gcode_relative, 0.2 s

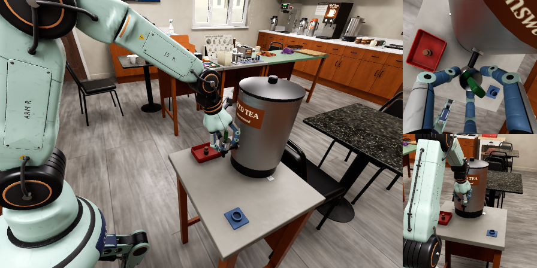R 499 25 962, 35 -2 -94, 2 -100 3, 42, tips 0 -29 146, 26 16 147, -24 15 145. Camera 211 -436 1365, 32 76 -57, 93 -37 3

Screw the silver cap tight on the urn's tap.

G91 G1 X0.0 Y-0.1 Z0.0 A0.0 B0.0 C0.0 S49.1
M100 (thumb) 0.0 -1.2 0.1
M100 (index) 1.6 1.4 0.0
